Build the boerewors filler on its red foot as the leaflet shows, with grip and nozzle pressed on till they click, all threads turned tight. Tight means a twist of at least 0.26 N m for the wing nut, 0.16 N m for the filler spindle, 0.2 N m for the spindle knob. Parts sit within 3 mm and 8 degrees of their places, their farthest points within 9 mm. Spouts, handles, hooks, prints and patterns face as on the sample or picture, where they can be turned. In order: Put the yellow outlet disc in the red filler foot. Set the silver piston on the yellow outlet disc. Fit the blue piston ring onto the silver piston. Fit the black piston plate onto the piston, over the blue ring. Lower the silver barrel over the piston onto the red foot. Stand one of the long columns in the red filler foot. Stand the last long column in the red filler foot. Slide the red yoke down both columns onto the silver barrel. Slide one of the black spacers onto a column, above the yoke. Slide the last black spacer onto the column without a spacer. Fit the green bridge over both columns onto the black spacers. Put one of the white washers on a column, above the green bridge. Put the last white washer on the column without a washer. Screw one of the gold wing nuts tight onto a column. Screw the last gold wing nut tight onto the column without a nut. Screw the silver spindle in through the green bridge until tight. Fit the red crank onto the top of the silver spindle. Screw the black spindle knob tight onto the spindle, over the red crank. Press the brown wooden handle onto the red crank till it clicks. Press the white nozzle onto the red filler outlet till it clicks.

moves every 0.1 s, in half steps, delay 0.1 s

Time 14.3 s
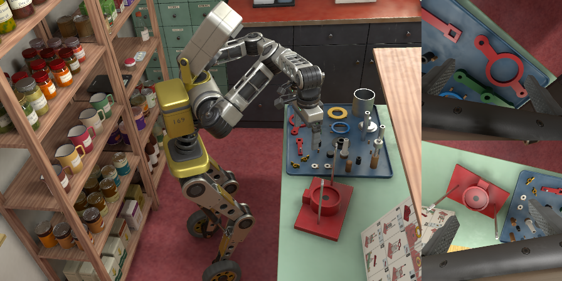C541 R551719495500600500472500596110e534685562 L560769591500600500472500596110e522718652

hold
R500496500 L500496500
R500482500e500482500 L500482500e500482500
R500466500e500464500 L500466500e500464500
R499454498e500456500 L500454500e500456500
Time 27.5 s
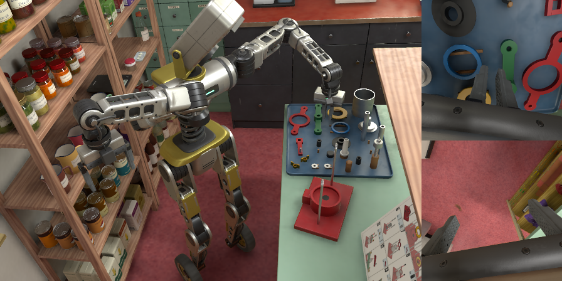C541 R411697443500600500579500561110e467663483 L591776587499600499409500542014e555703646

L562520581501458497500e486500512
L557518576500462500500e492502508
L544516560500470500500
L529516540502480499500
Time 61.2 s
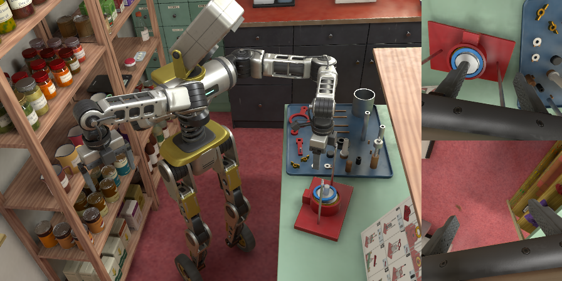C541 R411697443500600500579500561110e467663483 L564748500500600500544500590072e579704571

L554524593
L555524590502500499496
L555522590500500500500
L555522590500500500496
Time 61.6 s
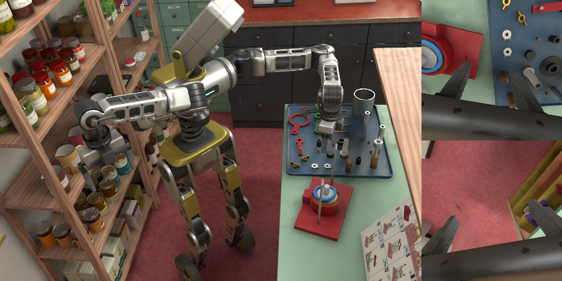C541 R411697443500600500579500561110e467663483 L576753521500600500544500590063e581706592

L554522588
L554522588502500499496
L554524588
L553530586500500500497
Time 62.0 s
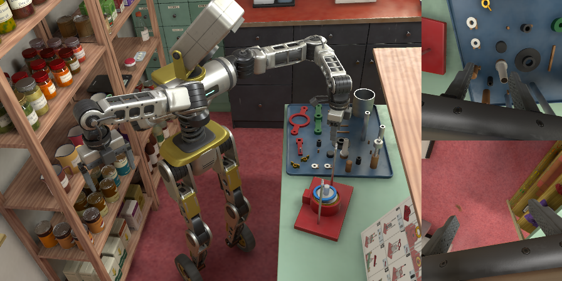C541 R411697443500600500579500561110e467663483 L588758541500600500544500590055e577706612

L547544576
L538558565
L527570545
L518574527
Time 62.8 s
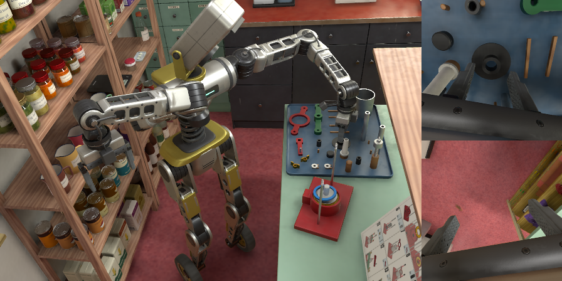C541 R411697443500600500579500561110e467663483 L600781562500600500544500590052e572707625

hold
hold
L499516498
L498530496
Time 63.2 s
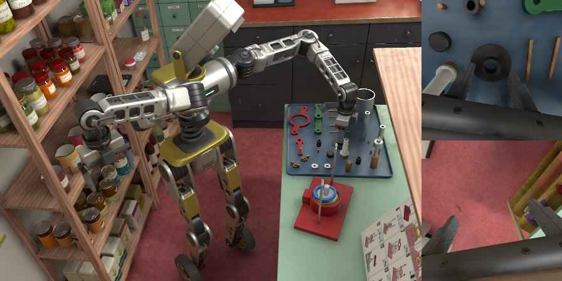C541 R411697443500600500579500561110e467663483 L600783562500600500544500590052e572708625

L499532498
L500524500
L500514500
L500504500
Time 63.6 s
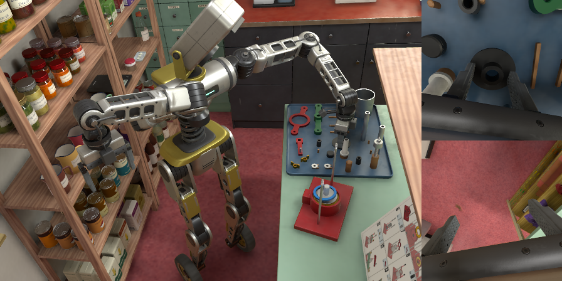C541 R411697443500600500579500561110e467663483 L600789561500600500544500590052e573709623

hold
L500500500500500500475
L500500500
hold
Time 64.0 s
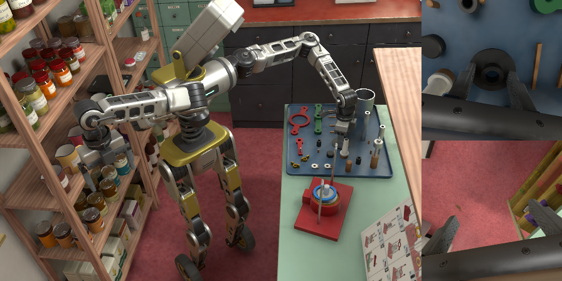C541 R411697443500600500579500561110e467663483 L600789561500600500544500590050e573709623

hold
hold
L500500500500500500496
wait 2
L500480500
L500458500
L496432495
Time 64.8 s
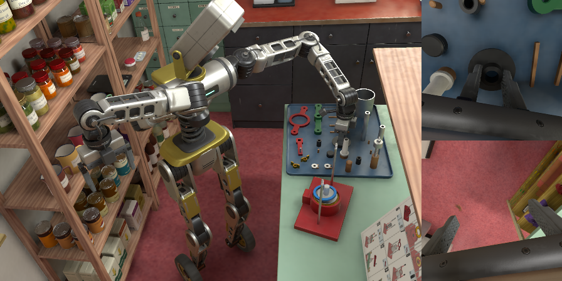C541 R411697443500600500579500561110e467663483 L600786561500600500544500590031e572709623

L494412490
L483406475501500502500e504484498
L474412459e510488483
L464426444e520494464
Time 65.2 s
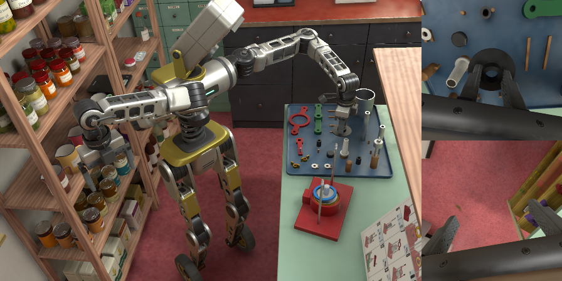C541 R411697443500600500579500561110e467663483 L598767557500600500544500590031e572706625

L455442432e523498451
L448456422
L446468416
L445474415
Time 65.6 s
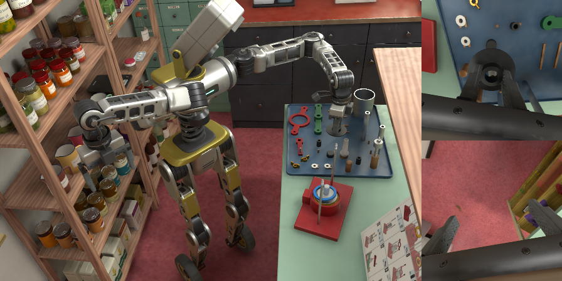C541 R411697443500600500579500561110e468663483 L587755542500600501544500590031e576705615

L445476415
L445476415
L443474415
L443474415e503486408
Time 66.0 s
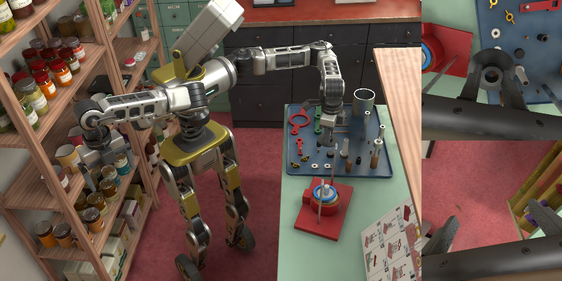C541 R411697443500600500579500561110e468663483 L575750523500600501544500590031e581705596

L446476416
L449478413
L458484409
L482498406
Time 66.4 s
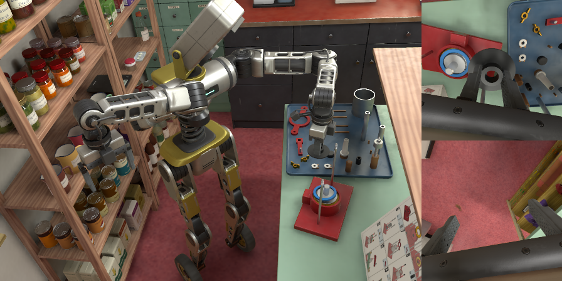C541 R411697443500600500579500561110e467663483 L563745504499600501544499590031e580703575

L508514406
L525534414
L531548429
L524550458
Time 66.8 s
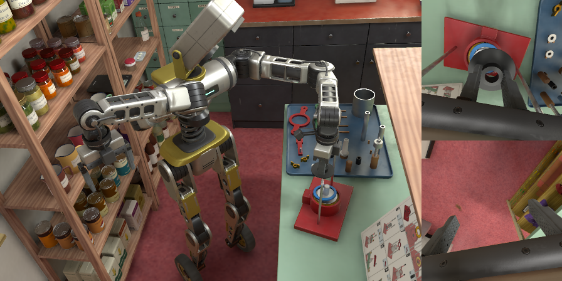C541 R411697443500600500579500561110e467663483 L565749484499600501544499590031e573703556

L513544484
L506528498
hold
hold
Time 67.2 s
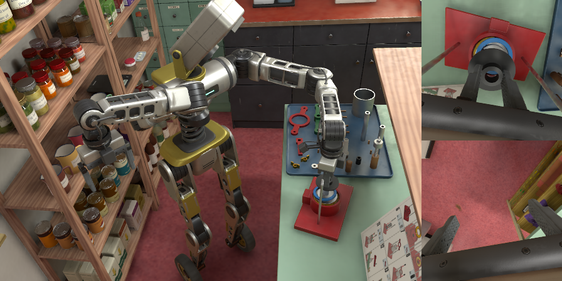C541 R411697443500600500579500561110e467663483 L567756480499600500544500590031e571707552

hold
hold
hold
L501500502
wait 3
L502512499
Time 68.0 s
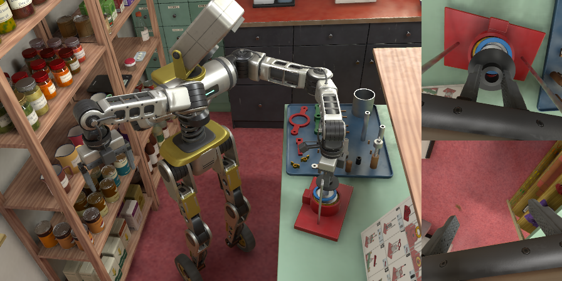C541 R411697443500600500579500561110e467663483 L567757480500600500544500590031e571707552

L503524501499500498500
L502524499
L500520500
L500524500
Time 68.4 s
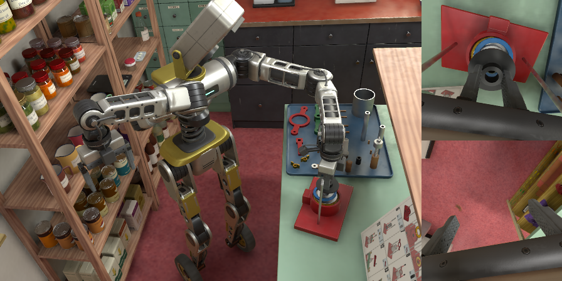C541 R411697443500600500579500561110e467663483 L568760480500600500544500590031e571708552

L500532500
L500534500
L500530500
L500524500
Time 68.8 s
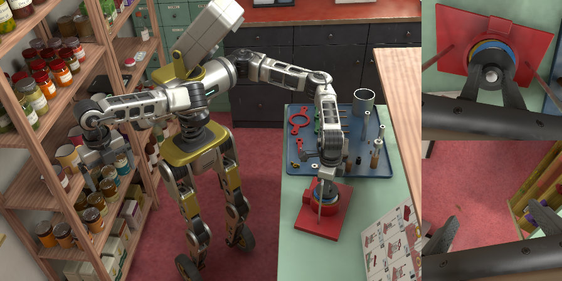C541 R411697443500600500579500561110e467663483 L568767480500600500544500590031e571711552

L500516500
L501514502
L501514502
hold
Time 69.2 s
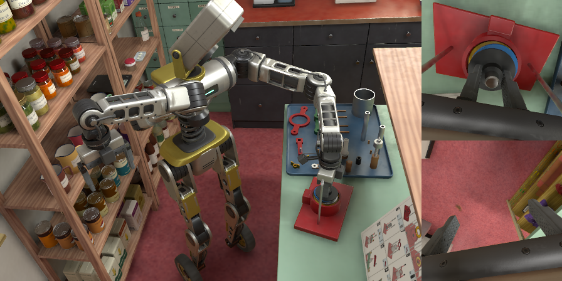C541 R411697443500600500579500561110e467663483 L567769480501600499544501590031e571712553

hold
hold
hold
L502506504
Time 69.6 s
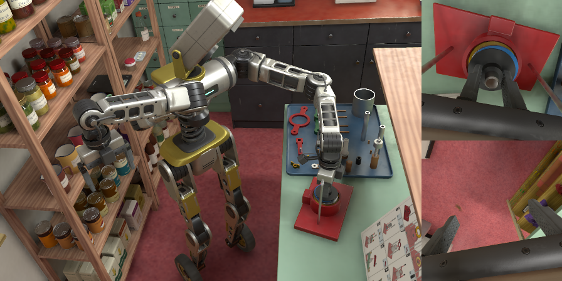C541 R411697443500600500579500561110e467663483 L567769480501600499544501590031e571713553

L502498504
L503490501504500500500
L501484502504500500500
L498480501
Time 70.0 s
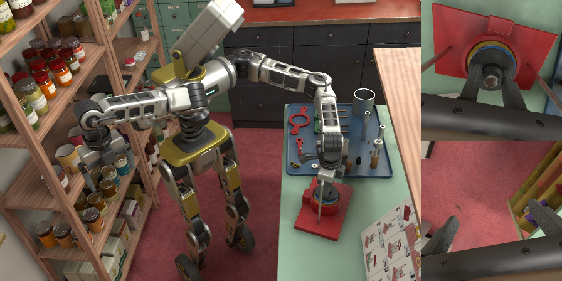C541 R411697443500600500579500561110e467663483 L568768480500600501544499590031e570712552

L500482500
L500490500
hold
hold
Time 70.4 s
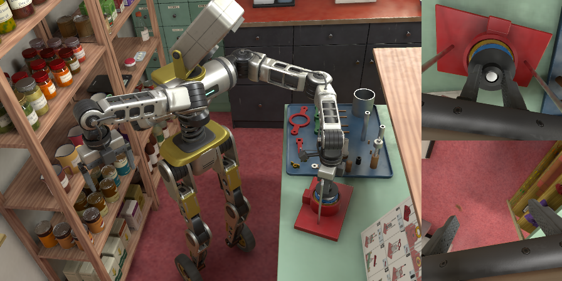C541 R411697443500600500579500561110e467663483 L568765480500600501544499590031e570710552

L500508500
L499516498
L499520498498500501500
L499518498
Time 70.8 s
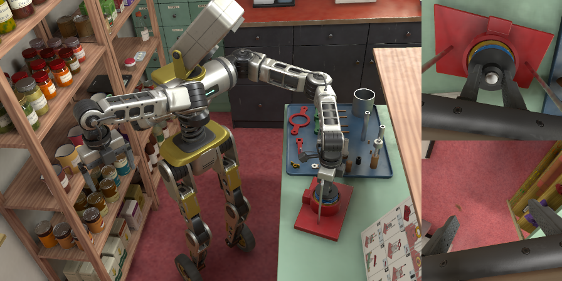C541 R411697443500600500579500561110e467663483 L567767480500600501544499590031e570711552

L500516500
L500514500
hold
hold
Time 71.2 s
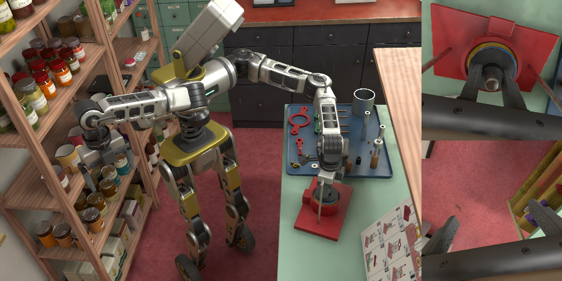C541 R411697443500600500579500561110e467663483 L567770480500600501544500590031e570713552

hold
hold
L500502500500500500516
hold
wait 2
